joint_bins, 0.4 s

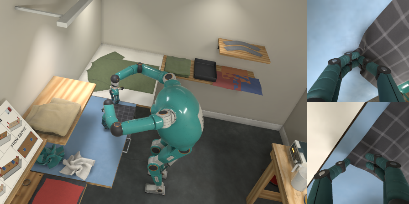R joints 93 55 -61 99 84 -95 -69, 514 -142 847, -1 0 -100, -68 73 1, 36, tips 0 -27 145, 12 26 146, -12 26 146. L joints 100 57 -76 104 -93 83 -67, 495 134 818, 0 0 -100, -72 -70 0, 0, tips 0 9 146, 12 -4 147, -12 -3 146. Torso joints 402. Base. Camera 124 1560 2351, 3 -77 -64, -98 -14 13

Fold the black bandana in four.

128 126 127 124 127 129 119 73 128 128 128 128 128 128 128 128 128 128 128 128 128 128 128 128 0 128 128 128 128 128 128 128 128 128 128 128 128 128
